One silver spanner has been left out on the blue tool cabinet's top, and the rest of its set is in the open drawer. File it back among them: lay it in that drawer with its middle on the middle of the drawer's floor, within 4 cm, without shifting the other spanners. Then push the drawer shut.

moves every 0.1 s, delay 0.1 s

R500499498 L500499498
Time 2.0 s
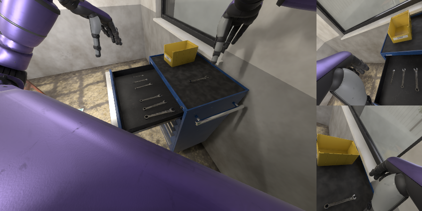C551 R581568403500600500540500592168t526482716i537682718m507683719r478684713l451681680e652508282 L419571430499600500460499408168t526519716i537317718m507317719r478316713l451319680e325570342

Ri499500500m500497500
Ri496500500m500466497r500482502l500496502
Ri493500499m501423474r501428488l503461511
Ri492500499m503407433r503398448l510407492
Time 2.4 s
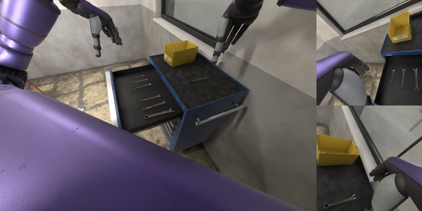C551 R581568403500600500540500592154t526482716i533682718m507642713r478654714l452669686e652508282 L419571430499600500460499408168t526519716i537317718m507317719r478316713l451319680e325570342

Ri494501499m503434426r504415408l513395443
Rm503473448r503462421l509435421
Ri499500500r502493459l502483439
Rm501499489l500501478
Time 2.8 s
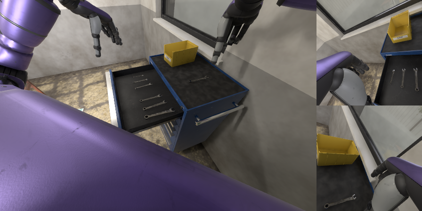C551 R581568403500600500540500592122t526481716i527683717m511576637r482570618l462567611e652508282 L419571430499600500460499408168t526519716i537317718m507317719r478316713l451319680e325570342

Rm500500492r501500497l500503492
Rr500501498l501502495
hold
hold
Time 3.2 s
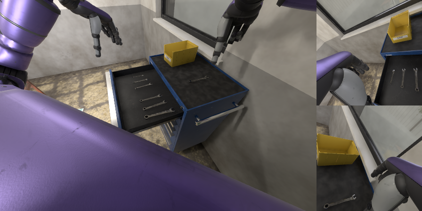C551 R581568403500600500540500592122t526481716i527683717m511576630r483570616l463569605e652508282 L419571430499600500460499408168t526519716i537317718m507317719r478316713l451319680e325570342

R498499499500497500500t500505501i499488502
R496499500500493500500t500512501i499481502
R495499500500491500500t500512501i500483501
R495499500501490500500t500513500i500488500
